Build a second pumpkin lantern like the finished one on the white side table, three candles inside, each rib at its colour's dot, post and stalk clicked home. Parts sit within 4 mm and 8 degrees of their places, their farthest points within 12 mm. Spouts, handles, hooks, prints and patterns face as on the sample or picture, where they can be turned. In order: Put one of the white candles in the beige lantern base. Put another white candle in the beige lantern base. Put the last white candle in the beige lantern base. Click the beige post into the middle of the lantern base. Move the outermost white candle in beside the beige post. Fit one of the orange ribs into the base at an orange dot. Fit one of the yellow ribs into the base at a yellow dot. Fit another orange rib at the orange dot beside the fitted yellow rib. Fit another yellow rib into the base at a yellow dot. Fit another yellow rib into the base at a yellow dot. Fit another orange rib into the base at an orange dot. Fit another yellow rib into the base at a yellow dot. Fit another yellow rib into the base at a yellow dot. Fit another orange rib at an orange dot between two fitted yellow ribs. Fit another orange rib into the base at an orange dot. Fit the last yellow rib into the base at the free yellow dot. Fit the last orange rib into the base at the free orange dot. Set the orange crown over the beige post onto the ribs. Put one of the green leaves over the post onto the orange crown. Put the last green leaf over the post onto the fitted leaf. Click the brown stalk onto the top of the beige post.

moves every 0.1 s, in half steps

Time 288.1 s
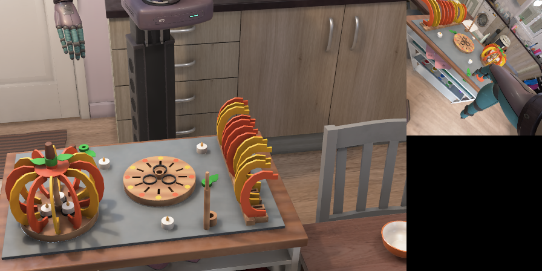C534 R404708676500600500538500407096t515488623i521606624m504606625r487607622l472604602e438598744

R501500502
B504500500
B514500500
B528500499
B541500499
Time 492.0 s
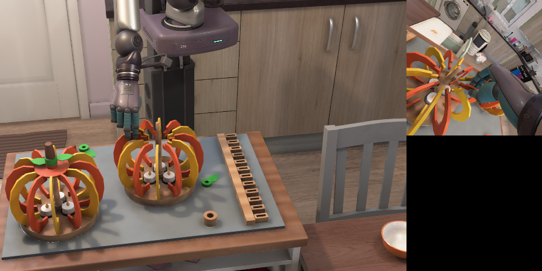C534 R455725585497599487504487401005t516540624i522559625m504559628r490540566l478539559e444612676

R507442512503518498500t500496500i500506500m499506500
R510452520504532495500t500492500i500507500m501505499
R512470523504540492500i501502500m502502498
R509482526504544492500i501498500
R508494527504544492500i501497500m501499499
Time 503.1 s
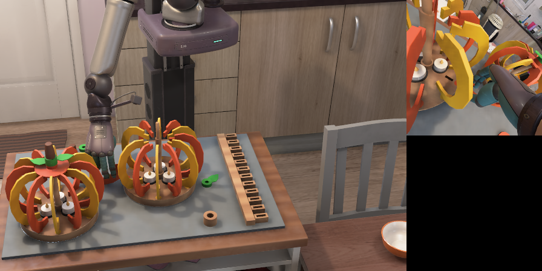C534 R438758584507600501505500400018t515531624i524563625m506563625r490540566l478539559e454631650

R501526502
R501522504
R500512503
hold
hold
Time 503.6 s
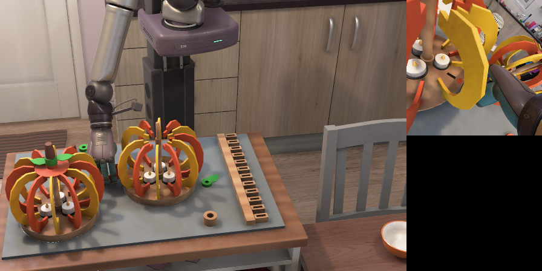C534 R438763584507600501505500400018t515531624i524563625m506563625r490540566l478539559e453635648

hold
Rt500506500i498496499m499497500
hold
Rt500506500
Rt501508499i499496499m499497500
Rt501507499m499497501
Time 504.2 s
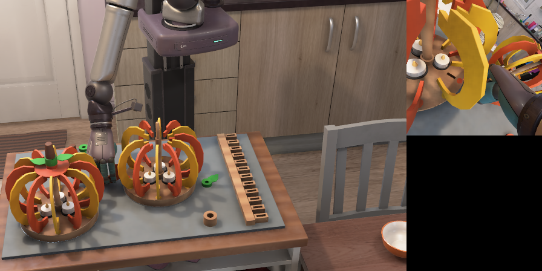C534 R438763584507600501505500400005t516539624i521558624m505559625r490540566l478539559e453635648

Ri500496499m499497500
Rt501506498i500497500m499497500
Rt501509497m499497500
Rt501511497m499497500
Rt501512496
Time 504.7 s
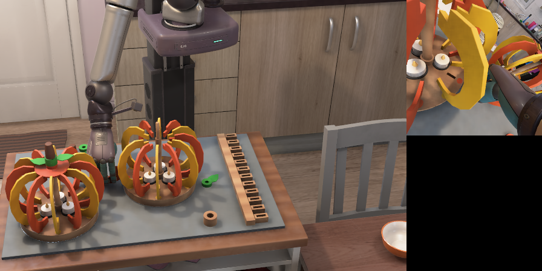C534 R438763584507600501505500400002t516542624i522559625m503558627r490540566l478539559e453635648

Rt501512496m501496499
Rt500510496
hold
hold
R502496503494500499500
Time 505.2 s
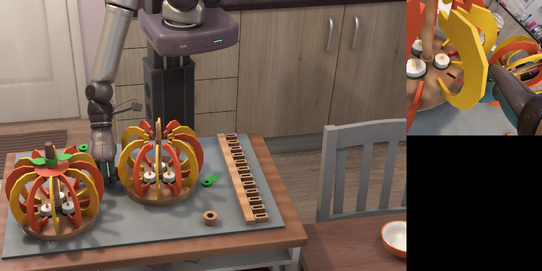C534 R438763584507600500505500400002t516543624i522560625m504558627r490540566l478539559e453635648

R502492506489500498500
R502488506483502498500
R499488506482502499500
R500490503
R500492503
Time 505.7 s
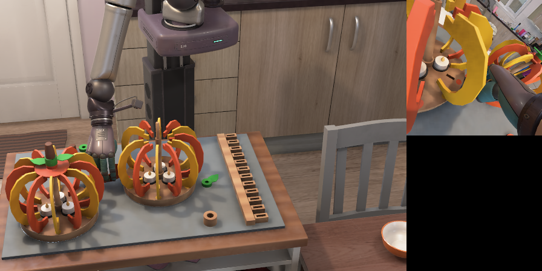C534 R438761584507599490504490401002t516543624i522560625m504558627r490540566l478539559e451634649

hold
hold
hold
R498494504498508501500
R495490506497514502500
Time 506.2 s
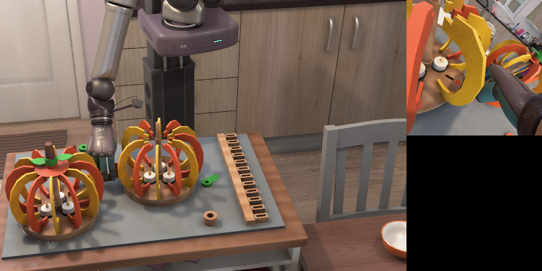C534 R438760584507599489501489401002t516543624i522560625m504558627r490540566l478539559e452633649

R491484512496522501500e515484504
R487480520496526501500
R481474532497530502500
R478472544497534502500e557472499
R480474560497538502500e578476491
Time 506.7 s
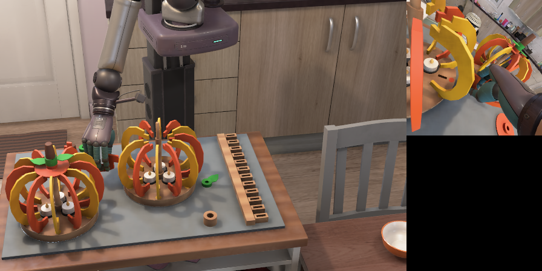C534 R434755590503599485479486403002t516543624i522560625m504558627r490540566l478539559e458628650

R481478574495540504500e595486483
R490488586496542505500e608500476
R500500590496540505500e617518469
R510510576498534504500e638548461
R516518558498528504500e682592452
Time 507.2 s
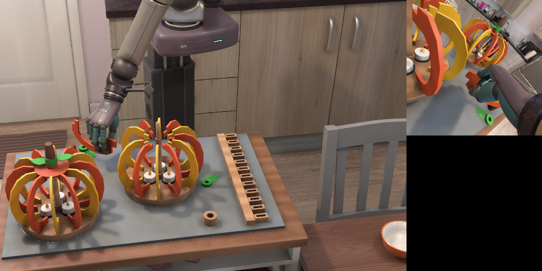C534 R433755608496598483452483414002t516543624i522560625m504558627r490540566l478539559e482630644

R520520543498524504500e721644461
R526520531498522504500e743690489
R530518517498520504500e736714530
R534518505498518504500e693694560
R534516495498516504500e632636565
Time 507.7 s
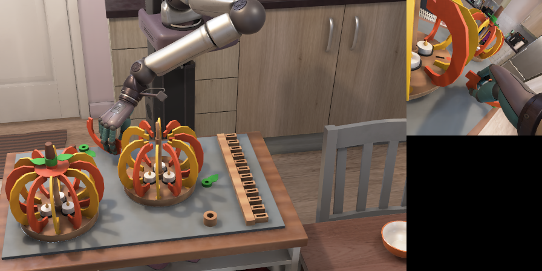C534 R439759612490598483439481423002t516543624i522560625m504558627r490540566l478539559e531668644

R528516491497514502500e580582552
R518512494e544546535
R508510497e522530519
Re508514507
hold
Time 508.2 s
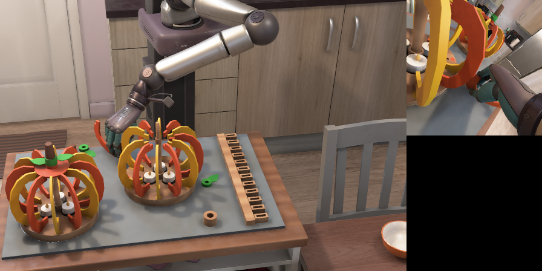C534 R442762611489598482436479426002t516543624i522560625m504558627r490540566l478539559e542680651

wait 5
R497500502
hold
hold
R498500501
hold
hold
R498502501
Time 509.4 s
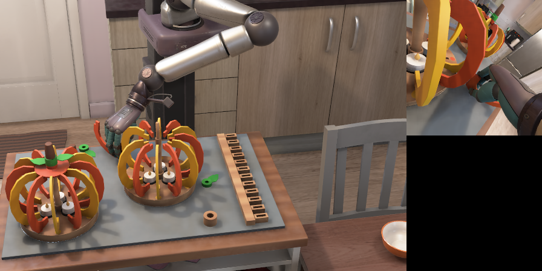C534 R442762611489598482436479426002t516543624i522560625m504558627r490540566l478539559e542681651

R498506501
R498508501
R498506501
hold
hold
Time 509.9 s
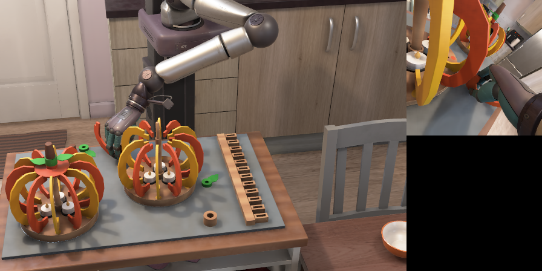C534 R442763611489598482436479426001t516543624i522560625m504558627r490540566l478539559e542682651

hold
Rt499495500i500503500m500503500
Rt500497499i499503500
Rt501498499i499503500m501503500
Rt500495500i499503500m501503500
Rt498492501i500503500m500503500
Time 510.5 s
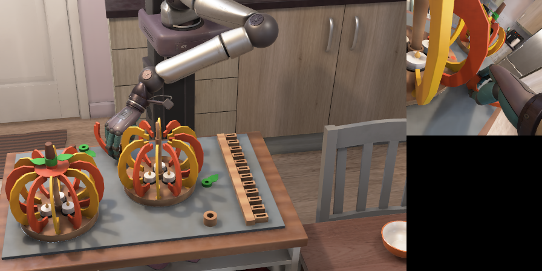C534 R442763611489598482436479426010t516538623i521564625m505562627r490540566l478539559e542682651

Rt497490502i500503500m500503500
Rt497493501i500503500m500503500
Ri500503500m500503499
Rm500503499
Rm500503499
Rm500503499
Rm500503499
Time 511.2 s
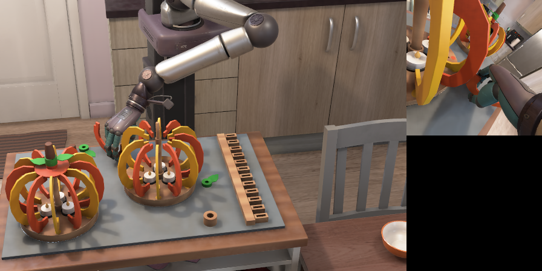C534 R442763611489598482436479426024t513530624i521568625m504569626r490540566l478539559e542682651

Rm500503499
R498494501m500504500
R498472501
R497442502
R495406504498500497500
R490388510496500491500
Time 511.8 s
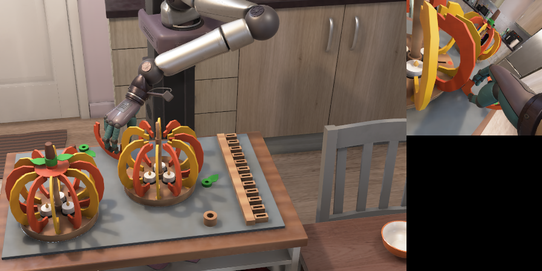C534 R442754611489598482436479426026t513530624i521568625m504573625r490540566l478539559e542674651

R479396518488500481500
R469418529480498470500
R461444535475498464500
R459462536475498461500
R459476536475498461500
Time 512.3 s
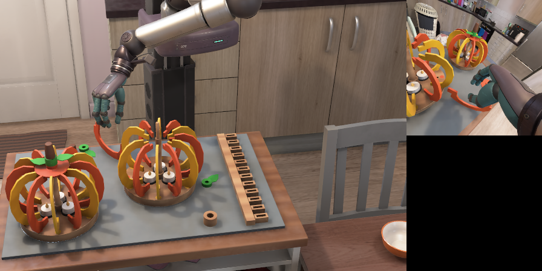C534 R436737616510594469433483428026t513530624i521568625m504573625r490540566l478539559e525656643

R459486536474496462500
R461492537474496462500
R462498536474496462500
R462502536474498462500
R462510536474498462500e340506488
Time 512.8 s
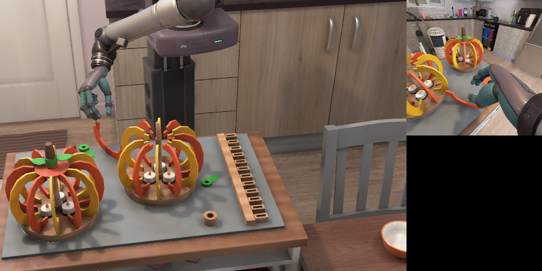C534 R429735623537579452430489429026t513530624i521568625m504573625r490540566l478539559e492654633

R462514536474498462500e328494507
R462520536474498462500e318488528
R462524536472498463500e319494542
R464530535472498463500e324506556
R465540537472498463500e332524567
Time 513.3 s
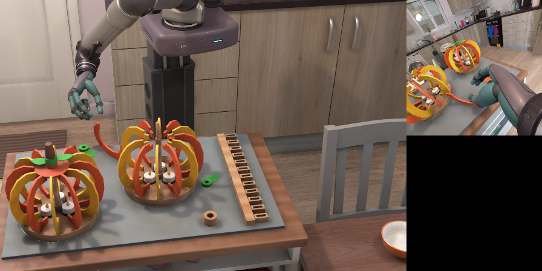C534 R421738630558553438429495430026t513530624i521568625m504573625r490540566l478539559e453653639

R465550537475498464500e344542575
R470566533477498467500e357558583
R475576527479498473500e379566579
R483564518487498482500e414554565
R493542510e450532543
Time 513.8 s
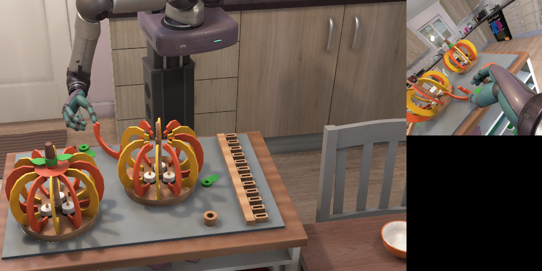C534 R415752636569527432430500429026t513530624i521568625m504573625r490540566l478539559e423665656

R500520503e477508522
R501510502e486498515
Re490496513
hold
hold
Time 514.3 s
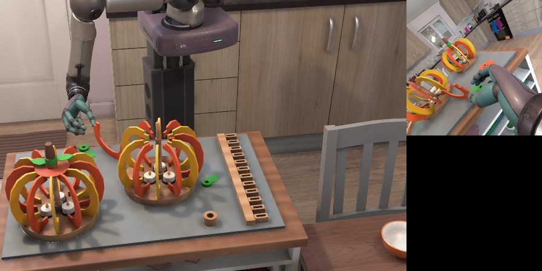C534 R414755636569526432430500429026t513530624i521568625m504573625r490540566l478539559e419666660

hold
hold
hold
R504498502
R506498501
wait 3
R509502496498504501500t502501500i503496500m502494500
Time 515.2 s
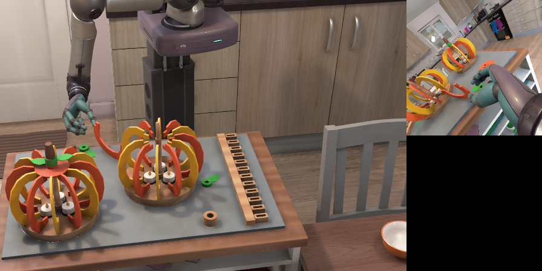C534 R415755636569526432430500429026t513530624i521568625m504573625r490540566l478539559e419666660

R517506490498508501500m502490500e496496505
R523508488498510501500i502495500m501495500e493496510
R520508487497510502500m500495500e490494513
R519506488t501504499i500498499m500499499e495498506
R518506487498504501500t501499500i500499500m500499500
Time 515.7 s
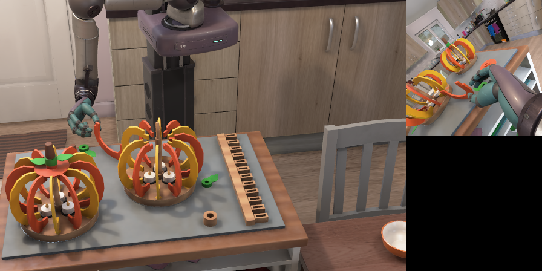C534 R419756633564526428425498433018t515531624i523563625m506564625r490540566l478539559e418665662

R515504486t501504499i500497499m500498499r500500499
R513504488t501508498i500495499m500496499r500500497l501500497
R513502490t501512496i499494498m500494497
R510502493t500498500i500501500m500500501r500500501l500500501
Rt499492502i500505501l500500502
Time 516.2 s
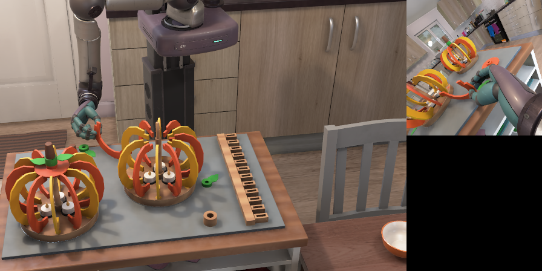C534 R421757630564526427425498434005t516539621i523558624m506560623r490540564l479539557e418666660

Rt499490503i501506502m500503502
R503500500t499495502i501503501
Rt500499501
hold
hold
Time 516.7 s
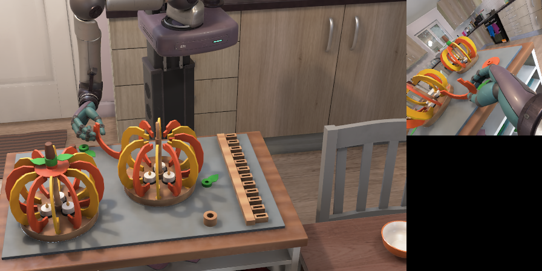C534 R421758630564526427425498434018t515530625i524563625m506563625r490540566l479539559e419666660

hold
hold
hold
hold
hold
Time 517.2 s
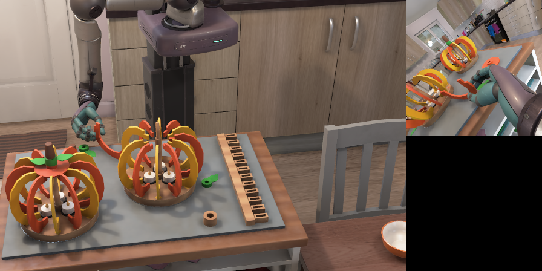C534 R421758630564526427425498434017t515531625i524563625m506563625r490540566l479539559e419666660

hold
Rt500507499i498497500m499497500
Ri498496499
Rt501507499i498495499m499497500
Rt501507499i499495498m499497500
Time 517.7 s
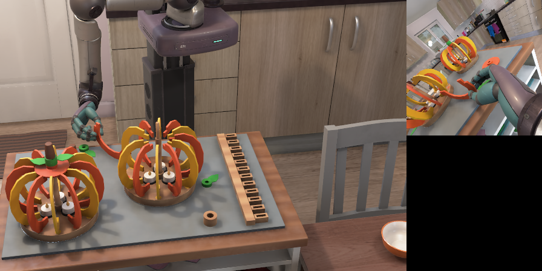C534 R421758630564526427425498434008t515537624i522559625m505560625r490540566l479539559e419666660

Rt501506499i499496499m499497500
Rt501505499i499496499m499497500
Rt501507499m499497500
Rt500507499m499497500
Ri499496499m499497500
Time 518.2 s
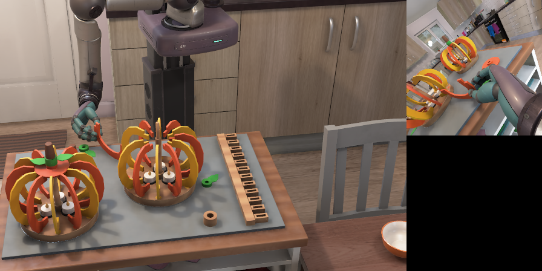C534 R421758630564526427425498434003t516540624i521558624m503558626r490540566l479539559e419666660

Rt500510497m500496500
Rt500511496m501495499
Rt500510496m502494497
hold
R501498502
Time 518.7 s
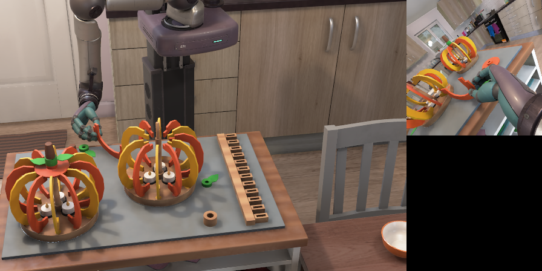C534 R421758630564526427425498434001t516541624i520558625m504556626r490540566l479539559e419666660

R500492503
R498486504
R499482506
R499480506t499503499
R498480504t499505498
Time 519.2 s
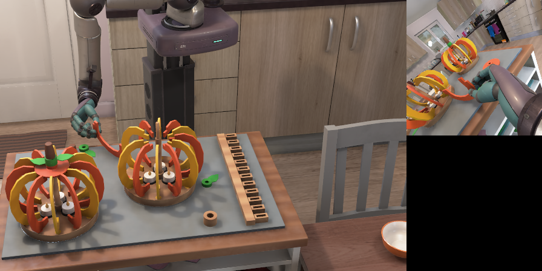C534 R421755631564526427425498434002t516541624i520558625m505556626r490540566l479539559e419663661

R498480504t499508497
R500486503t499510496
R501490502t499512495
R501496502t499513494
hold
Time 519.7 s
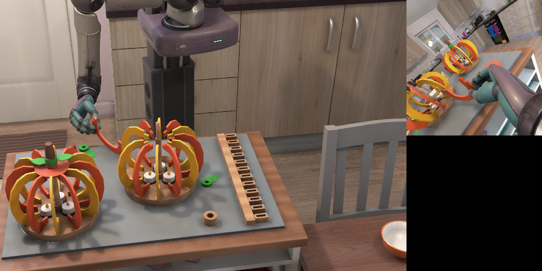C534 R421752631564526427425498434001t516541624i520558625m505556626r490540566l479539559e419661661

hold
hold
R503482500506500508500
R503466500514500515500
R506448498521500524500
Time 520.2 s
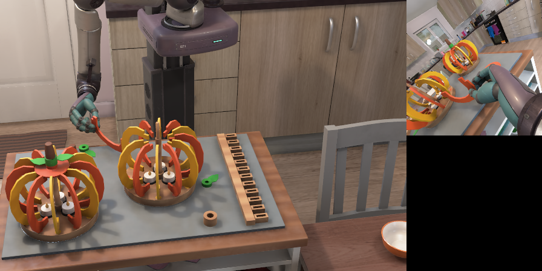C534 R421750631563531428425498434001t515541623i520559625m505556626r490540566l479539559e421656660

R506440495526500528500
R510436493529500531500
R513436490529500531500
R514438489529500531500
R515440486529500531500
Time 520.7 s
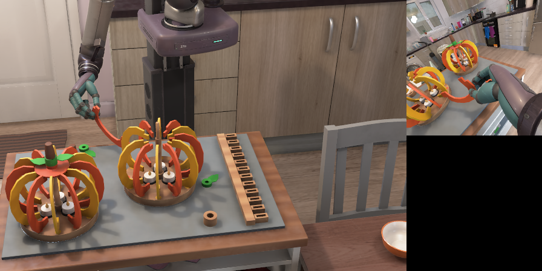C534 R422738629552559438426495433001t515541623i520559625m505556626r490540566l479539559e440632657

R516442485530500533500
R520446483528500534500
R521448482527500532500
R522452479529500531500
R522456479529500531500
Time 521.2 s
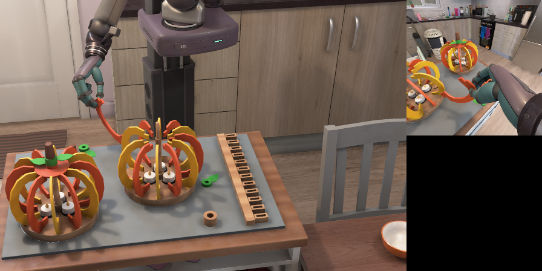C534 R425727626534582454428491431001t515541623i520559625m505556626r490540566l479539559e466611664

R523460478530500533500
R525464476530500533500
R526468475530500533500
R526472475529500531500
R525476476527500529500
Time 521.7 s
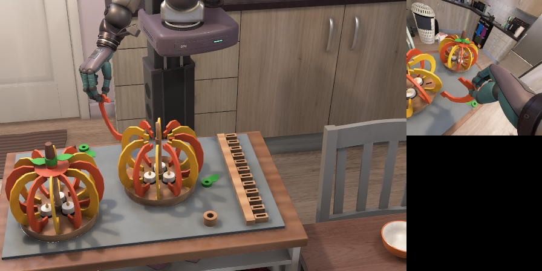C534 R430720621511596474430489429001t515541623i520559625m505556626r490540566l479539559e486601676

R521482482521500522500
R515488486515500516500
R507494492
R503498498504500505500
hold
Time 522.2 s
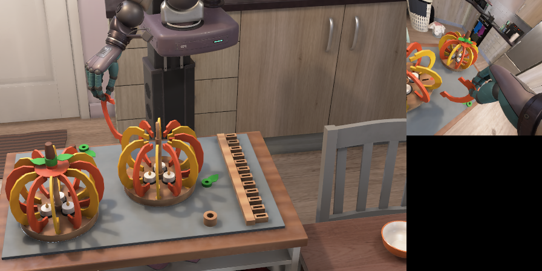C534 R433717618500599485431489428001t515541623i520559625m505556626r490540566l479539559e495601678

R500500503501500502500
hold
hold
hold
R498498501
hold
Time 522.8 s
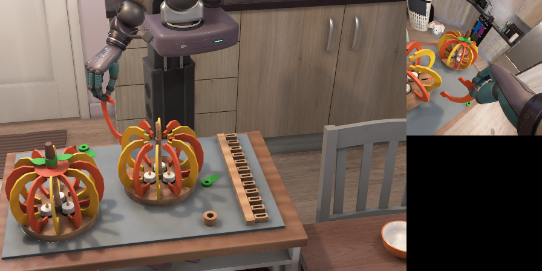C534 R433717618499599486432489428001t515541623i520559625m505556626r490540566l479539559e495601678

R500484500
R503460498500496500500
R505446494501494502500
R506446491502490503500
R506456488502490503500
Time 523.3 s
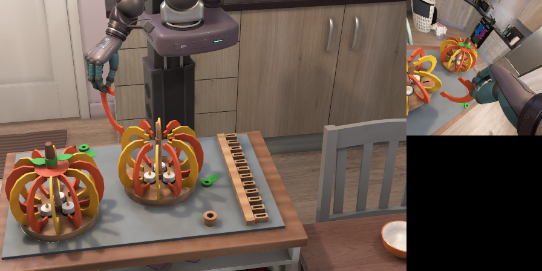C534 R434709616498599487435489425001t515541623i520559625m505556626r490540566l479539559e490596688

R508462487502488503500
R508464487501490502500
R508462487502488503500
R509458486501486504500
R516452478502480506500
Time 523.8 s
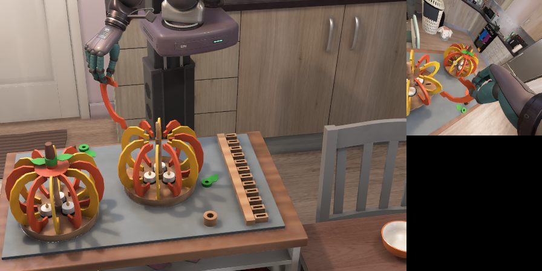C534 R436700613497599488443488419001t515541623i520559625m505556626r490540566l479539559e480592701

R521450472503476508500
R523446465504470509500
R529446458503466510500e467500523
R532448453504462512500e462502516
R531454451502460513500e456504508
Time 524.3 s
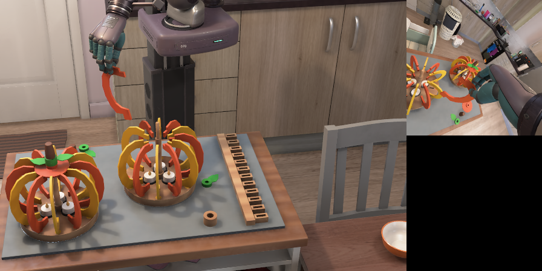C534 R441688604491599490465487407001t515542623i520559625m505556626r490540566l479539559e473592707

R531462451502458513500e453508501
R531470451500458513500e446510495
R532480453500460513500e440516490
R532492453498460514500e434520482
R531510454498460514500e427526473
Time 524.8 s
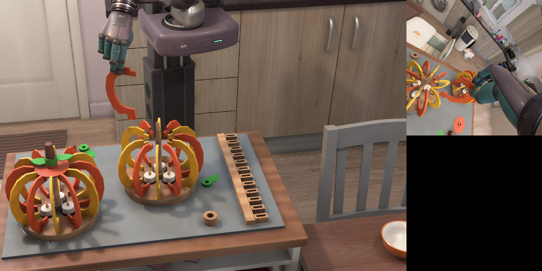C534 R448683593484598486498486401001t515542623i520559625m505556626r490540566l479539559e461595706

R529530453498460514500e423534461
R527560459497466512500e429538449
R521590469497474510500e452536436
R514596482496482505500e483524435
R510576493e512510446
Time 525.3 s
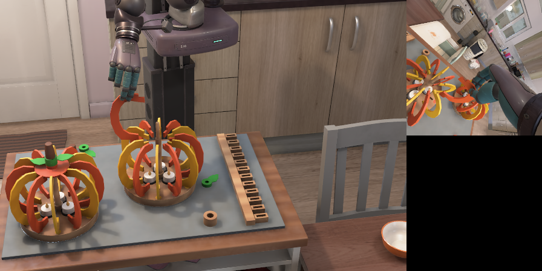C534 R452699585480596481520485403001t515542623i520559625m505556626r490540566l479539559e448602694

R504552499e536498458
R502542503500500500500e557492459
R501538504e582488453
R501534504e588490451
R500534503e581498451
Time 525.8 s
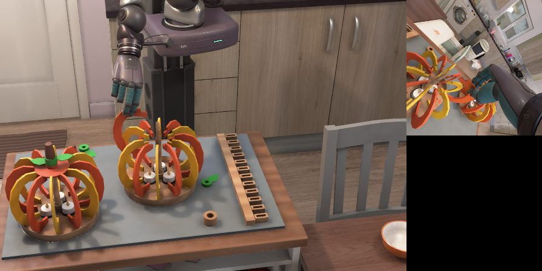C534 R453709585480596481521485403001t515542623i520559625m505556626r490540566l479539559e461601684

R497556502
R497574502
R496566501e551528434
R496544501e538522454
R497522502e525512473
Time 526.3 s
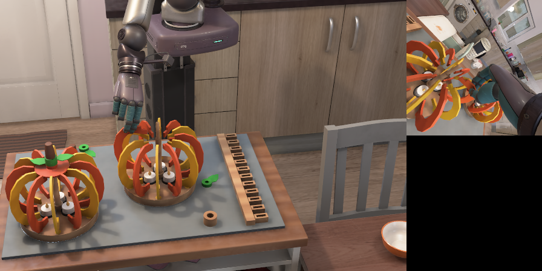C534 R453722584480596481521485403001t515542623i520559625m505556626r490540566l479539559e473605670

R498510504e516506485
hold
hold
hold
R500498503
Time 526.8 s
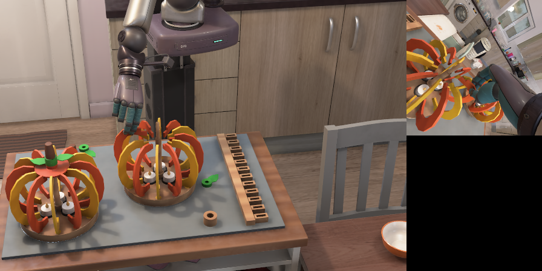C534 R453723585480596481521485403001t515542623i520559625m505556626r490540566l479539559e475606668

hold
hold
R498498504
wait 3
R498500501498500501500
R497502500e516506491
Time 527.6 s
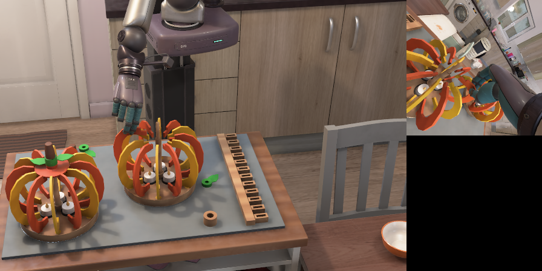C534 R452723585480596481521485403001t515542623i520559625m505556626r490540566l479539559e476606668

R499504498498500501500e522506489
Re520506490
R501504502
R498508504
R500510503
